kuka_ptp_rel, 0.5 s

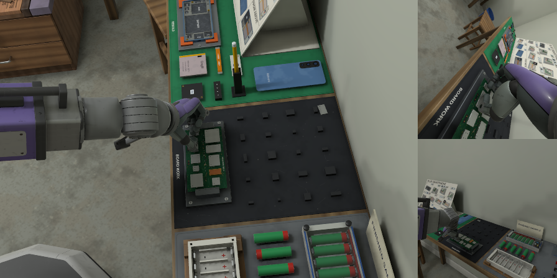R joints 2 70 38 36 -43 -106, 640 47 24, 41 -23 -88, 30 95 -11, 1, tips 17 32 104, 19 60 102, 6 36 86, -9 31 78, -18 32 70. Torso joints 699. Base. Camera 553 -608 908, 10 58 -81, 95 -30 -10

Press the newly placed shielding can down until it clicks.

PTP_REL {A1 0.43, A2 2.59, A3 7.1, A4 0.34, A5 -2.24, A6 -0.74}
GRIP(13.0)
SET_thumb({thumb_x -0.1, thumb_y -3.4, thumb_z -0.4})
SET_index({index_x 0.1, index_y 2.0, index_z -2.1})
